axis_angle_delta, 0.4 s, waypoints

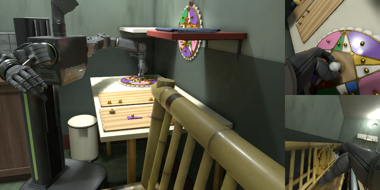R 390 -575 259, 72 1 -69, 53 -65 54, 81, tips 13 -10 103, 18 89 104, 3 90 105, -11 90 102, -24 88 86. L 283 645 58, -20 35 -91, -46 79 40, 25, tips 12 -19 104, 20 -57 106, 5 -57 105, -9 -36 47, -18 -35 43. Base. Camera 815 -1084 437, -27 92 -29, 96 29 1

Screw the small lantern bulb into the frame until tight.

right position: 0.0 0.0 0.0; rotation: 1.00 0.03 -0.02 0.1; index: 0.0 0.0 0.0; middle: 0.0 0.0 0.0; ring: 0.0 0.0 0.0
left position: 0.2 0.0 0.1; rotation: 0.00 0.00 1.00 34.6; gripper: 3.1; thumb: 0.0 0.3 0.0; index: 0.0 -0.3 0.0; middle: 0.0 -0.3 0.0; ring: 0.0 0.1 0.0; little: 0.0 0.0 0.0
base: 0.0 0.0 0.0
